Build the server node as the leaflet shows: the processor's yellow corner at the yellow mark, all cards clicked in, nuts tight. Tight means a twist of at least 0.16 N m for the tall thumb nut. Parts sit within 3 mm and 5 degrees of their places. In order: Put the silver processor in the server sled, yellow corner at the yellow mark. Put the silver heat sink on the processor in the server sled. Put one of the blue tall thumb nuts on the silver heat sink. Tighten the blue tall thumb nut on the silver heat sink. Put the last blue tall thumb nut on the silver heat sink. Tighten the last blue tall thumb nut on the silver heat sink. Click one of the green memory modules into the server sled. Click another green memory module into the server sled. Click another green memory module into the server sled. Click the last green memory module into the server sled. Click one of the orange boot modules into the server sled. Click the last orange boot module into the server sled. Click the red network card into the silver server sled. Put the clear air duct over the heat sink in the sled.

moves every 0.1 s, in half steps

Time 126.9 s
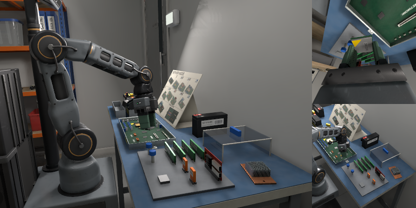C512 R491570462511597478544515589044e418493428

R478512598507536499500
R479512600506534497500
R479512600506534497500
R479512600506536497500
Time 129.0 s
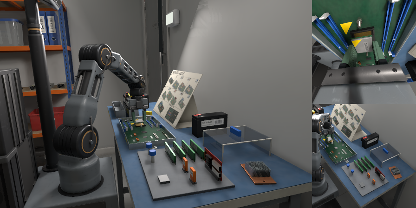C512 R477583531504598483597500525044e444501468

hold
R502502501
R503506504499498502500
R504510502
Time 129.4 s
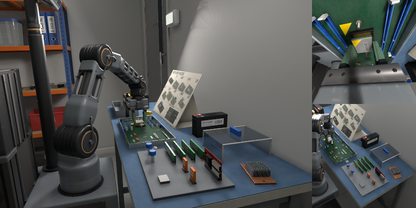C512 R477584532504598483596501526044e444501469

R502514501
R500516500
R500514500
R500508500
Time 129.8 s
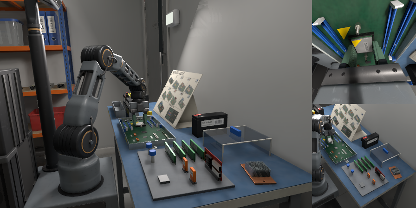C512 R477587532504598483596501526044e445502470

hold
hold
R500502500500500500510
R500502500500500500508
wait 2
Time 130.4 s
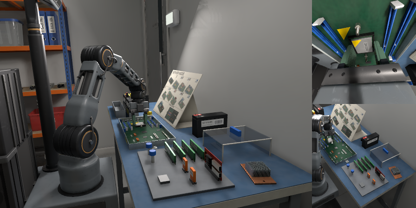C512 R477588532504598483596501526053e445502471

hold
hold
R500492500
R500478500
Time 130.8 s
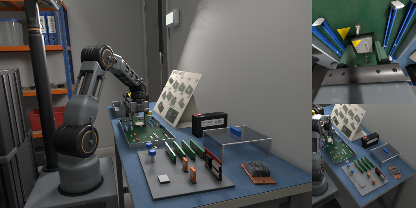C512 R477587532504598482596501526052e445502470

R509464487500492500500
R527456467500478500500
R543460446502466501518
R556472431504456502500
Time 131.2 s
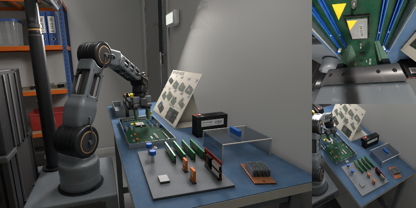C512 R483579525506599484591501541052e443499463

R564486421504448502500
R565492419502446501500
R564492421502446501500
R563494423502448501500
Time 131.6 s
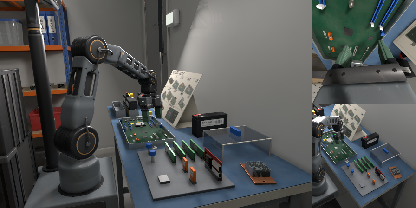C512 R497576507510599490568501574070e442495451

R564494421501448503500
R564494421501446503500
R564494421501446503500
R565494419501446503500
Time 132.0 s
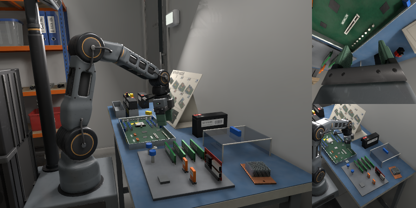C512 R511575489511599495533501595070e442494445

R563494423501448503500
R564492421501446503500
R563494418499446502500
R562494420499446502500
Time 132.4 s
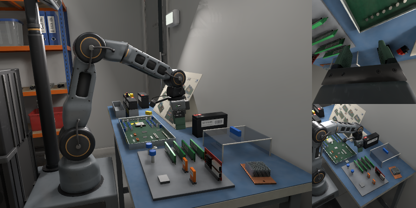C512 R523573473510600500498500600070e446494442

R564494421498446504500
R565494419498446504500
R562496420498446504500
R562494420498446504500
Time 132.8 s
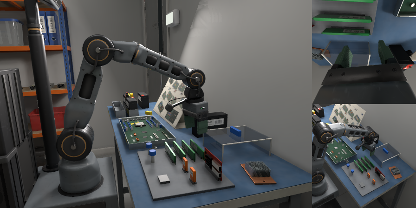C512 R538572453506600503453500588070e455497439

R564494421497446501500
R562494420497446501500
R563494418496446503500
R565496419496448503500
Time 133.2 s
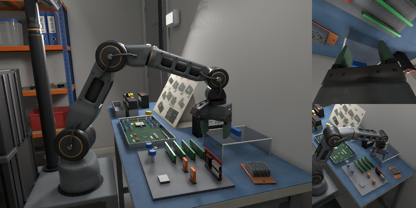C512 R552570434503600503422500562070e468502434

R562498420497448501500
R562500420497446501500
R563508418496446500500
R561520422496448500500
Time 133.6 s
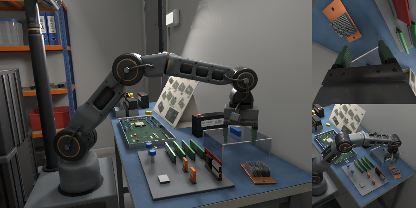C512 R565571416500600501403500526070e482513428

R552532435497456501500
R534544459498472499500
R517538482498486499500
R506516494
